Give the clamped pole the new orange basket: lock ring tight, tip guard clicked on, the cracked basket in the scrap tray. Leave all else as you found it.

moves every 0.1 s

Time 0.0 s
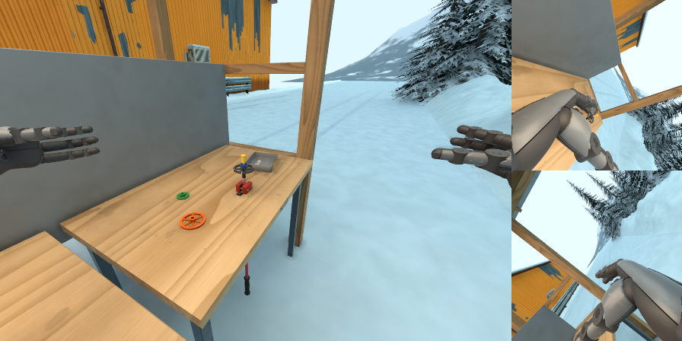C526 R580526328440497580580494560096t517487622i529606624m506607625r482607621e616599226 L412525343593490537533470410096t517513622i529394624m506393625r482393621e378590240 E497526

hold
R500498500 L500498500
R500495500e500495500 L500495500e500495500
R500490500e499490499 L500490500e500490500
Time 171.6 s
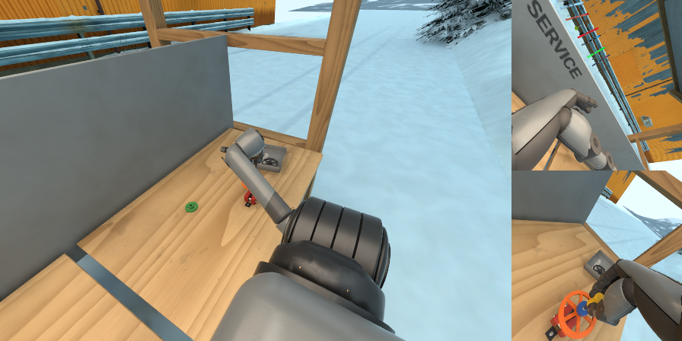C541 R495629405499600502516498599008t516532623i524556625m506557625r486543556e537619311 L355519216517490598594470480096t517513622i529394623m506393625r482393621e424584133 E438541

hold
Rm500492496
hold
Rt502514496m500491496
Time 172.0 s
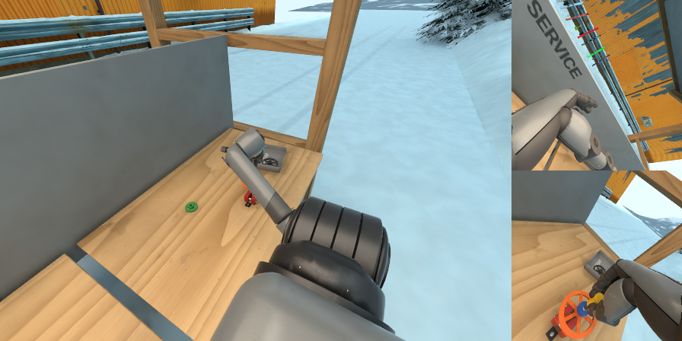C541 R495629405498600502516498599008t516531623i524555624m506557625r486543556e537619311 L355519216517490598594470480096t517513622i529394623m506393625r482393621e424584133 E438541

hold
R500499499
hold
hold
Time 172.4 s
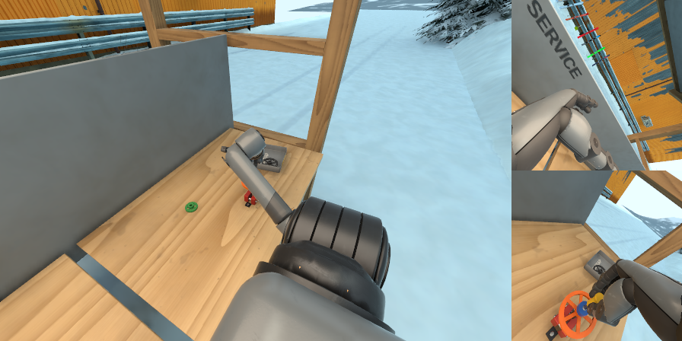C541 R495629405498600502516498599008t517531623i524555625m506557625r486543556e537619311 L355519216517490598594470480096t517513622i529394623m506393625r482393621e424584132 E438541

R499503499t502517495i499492497m500489495
R499508499t503527490i499487495m500484492r500500501
R500511499t504531487i499485493m500483490
R500511500t504534484i499482492m500481489
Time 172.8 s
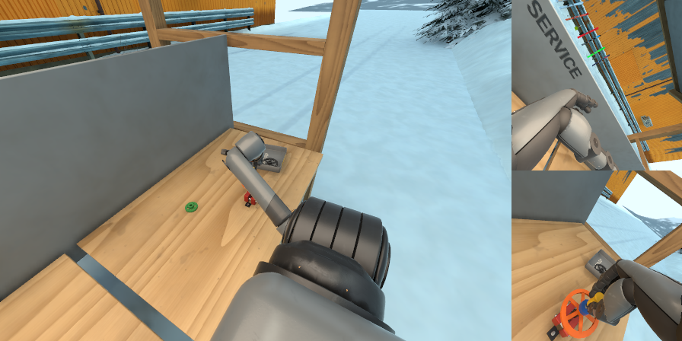C541 R495632405498600502516498599007t517533623i524555624m506557625r486543557e537619310 L355519216517490598594470480096t517513622i529394623m506393625r482393621e424584133 E438541

R500511500t505537481i498480491m500479487
R500509500t505537482i498481492r500500499
R500509499t504530487i499485493m500482490
R500513500t505533485i499483492m500480489
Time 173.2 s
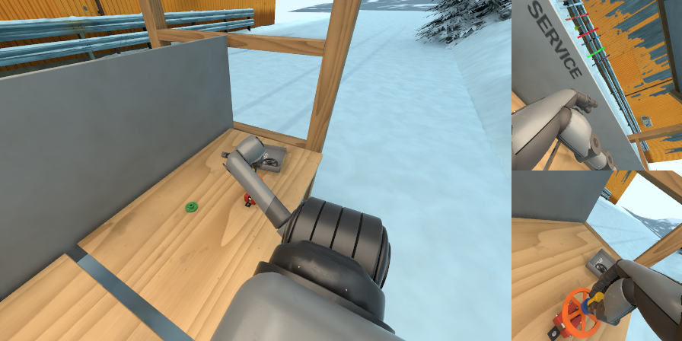C541 R495634406497600504516497599006t516533623i524555624m506557625r486543556e537620310 L355519216517490598594471480096t517513622i529394623m506393625r482393621e424584133 E438541

R500517500t506537481i498481490m500478487e504500497
R500519500t507541478i498479490m500477486
R500520500t507541477i498479489m500478487
R500518500
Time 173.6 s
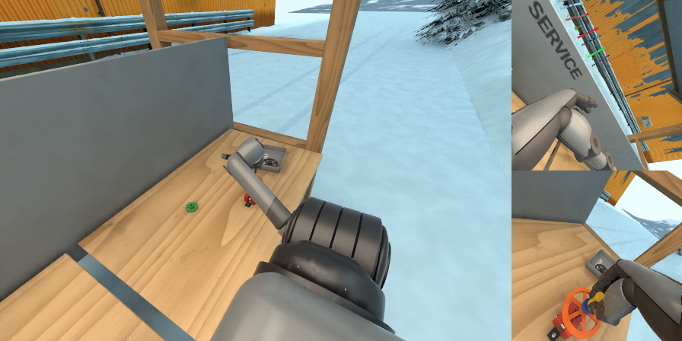C541 R495635407497600505516496599006t516533623i524554624m506557624r486543556e538620310 L355519216517490598594471480096t517513622i529394623m506393625r482393621e424584134 E438541

R500513500t507540478
R500507500
R500502500
R500499500
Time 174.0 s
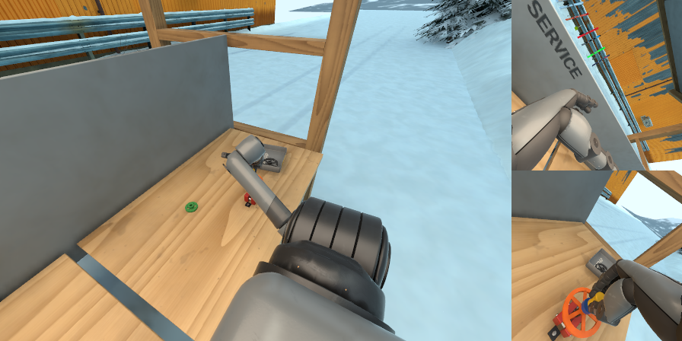C541 R495634405498600503516498599006t516533623i524555624m506557625r486543556e538619309 L355519216517490598594470480096t517513622i529394623m506393625r482393621e424584133 E438541

R500498500
hold
Rt506535483i498481491m500480489
Rt505529487i499485493m500483491
Rt506535483i498481491m500480489
R500498499t507539480i498479490m500478488
R499497499t507541478i498478489m500477487
Rt507540478
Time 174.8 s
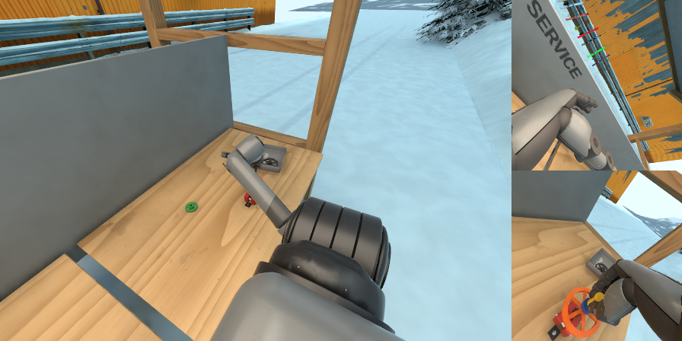C541 R495634405498600502516498599006t516533623i524555624m506557625r486543556e538619309 L355519216517490598594470480096t517513622i529394623m506393625r482393621e424584132 E438541

hold
hold
R500497499500499500500t505531486i499483492m500482490
Rt501512497i500494498m500494498
Rt500499500i500501500m500501500
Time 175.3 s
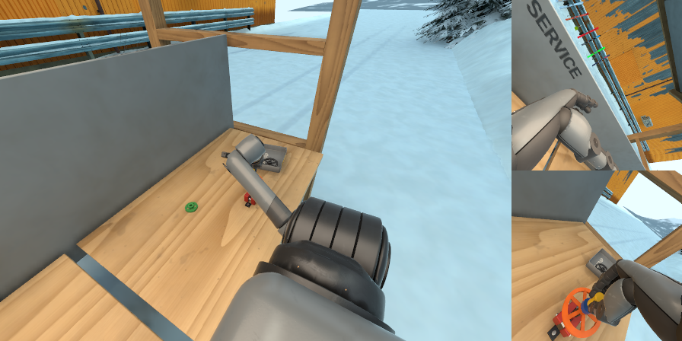C541 R495634405498600502516498599007t516533623i524555625m506557625r486543556e538619309 L355519216517490598594470480096t517513622i529394623m506393625r482393621e424584132 E438541

Rt500499500
Rt500499499i500502499m500502499
R499497499t500499499i500502499m500502499
R499493500500498500500t500496500i501507500m500506499r500499502
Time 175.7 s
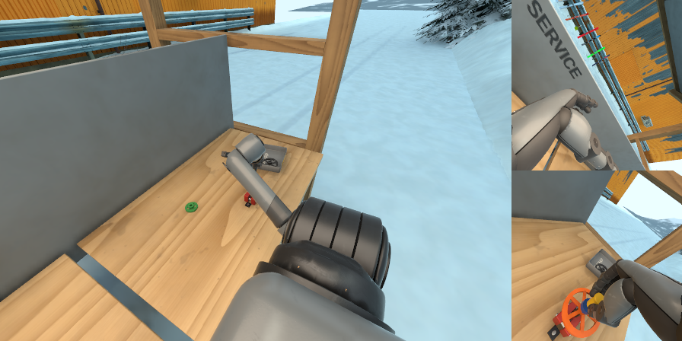C541 R495633405498600502516498599013t516530623i524558624m506561625r486543556e538619309 L355519216517490598594470480096t517513622i529394623m506393625r482393621e424584133 E438541

R500486500500496500500t501491500i501513500m500511499r500499505
R501476499500494500500t501486500i502516500m500515499r500499505
R501469498502492500500t501483501i502517500m500516500r500499505
R502469493507491500500t500483500i502517500m500516500r500499505
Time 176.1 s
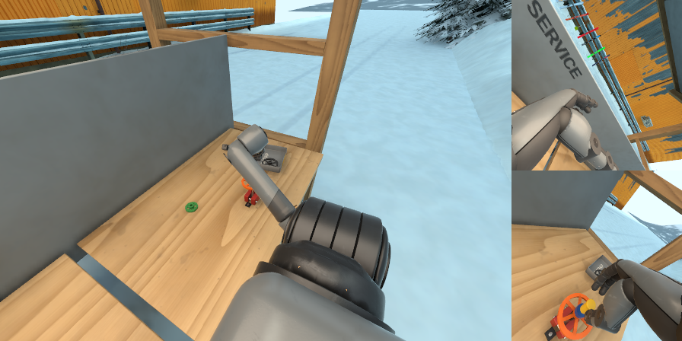C541 R495623405498600504507496600042t517517623i526575624m506576624r487541562e539618312 L355519216517490598594470480096t517513622i529394623m506393625r482393621e424584133 E438541

R503472487511491500500t500490500m500510500r500499505
R505473478513490500500t500496500m500505500
R506473473512489500500
R505476474512490500500e524500474
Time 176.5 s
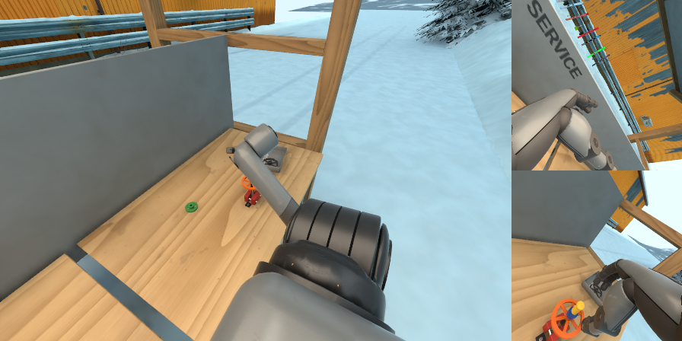C541 R496611397496598521492479597062t516507623i527586624m506586624r487540566e548619304 L355519216517490598593470480096t517513622i529394623m506393625r482393621e424584133 E438541

R504481478512492500500e522499474
R503486483509494500500
R502490489505496499500
R501495495
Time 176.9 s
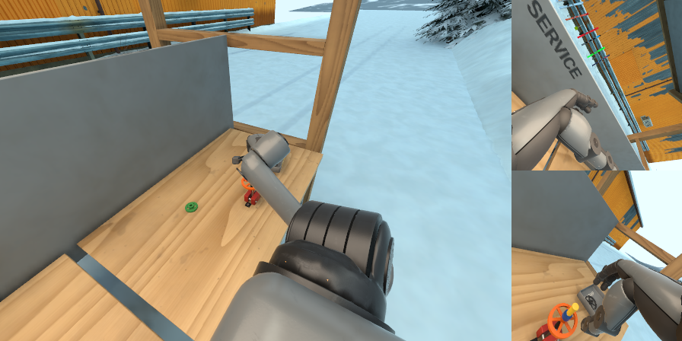C541 R498604389494594534482466592062t516507623i527586624m506586624r487540566e554618295 L355519216517490598594470480096t517513622i529394623m506393625r482393621e424584133 E438541

R500499498500499500500
R500501500
hold
hold
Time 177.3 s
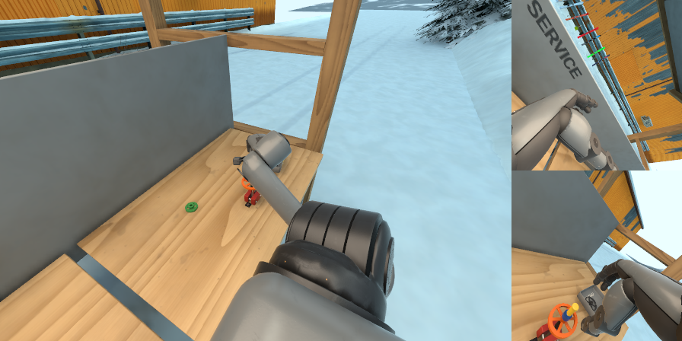C541 R498604389493594534482465592062t516507623i527586624m506586624r487540566e555618295 L355519216517490598594470480096t517513622i529394623m506393625r482393621e424584133 E438541

hold
hold
hold
hold
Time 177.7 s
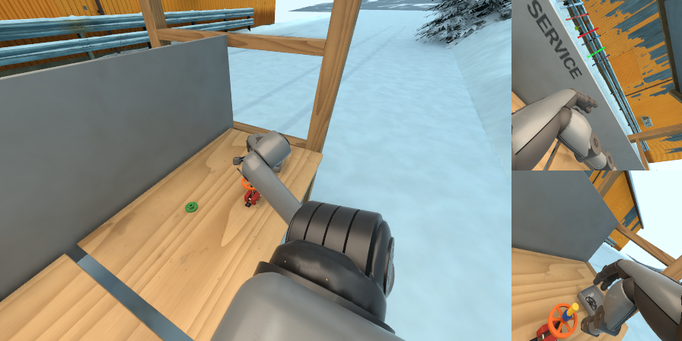C541 R498604389493594534482466592062t516507623i527586624m506586624r487540566e555618295 L355519216517490598594470480096t517513622i529394623m506393625r482393621e424584133 E438541

hold
hold
hold
hold
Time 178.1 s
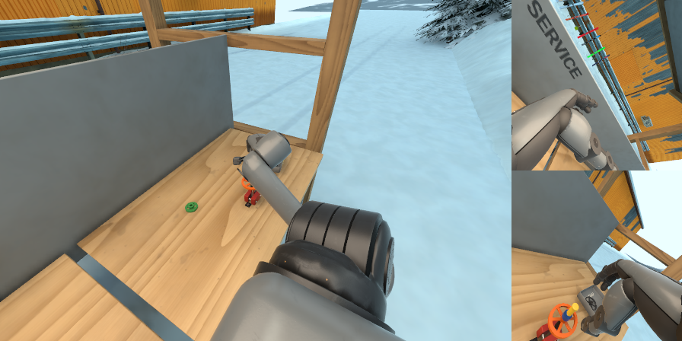C541 R498604389493594534482466592062t516507623i527586624m506586624r487540566e555618295 L355519216517490598594470480096t517513622i529394623m506393625r482393621e424584133 E438541

done
